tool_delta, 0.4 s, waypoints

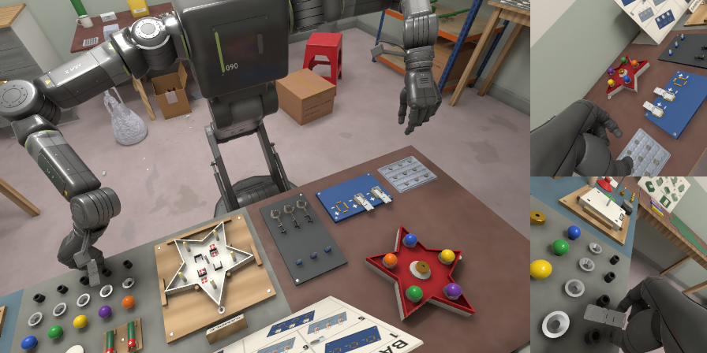R -485 621 293, 0 100 0, -98 0 -21, 4, tips 15 34 124, 16 62 125, 6 43 73, -10 40 65, -21 39 59. L 340 467 588, 0 100 0, -3 0 100, 17, tips 15 -24 124, 15 -70 126, 6 -43 74, -10 -40 66, -21 -39 60. Base. Camera 1420, -6 74 67, 100 8 0

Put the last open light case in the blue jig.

R494499500500500500496t500505499i501495500m500500499r500500498l500500499 L500500500500500500499t500501500i500500500m500500500r500500500l500500499 B500500500
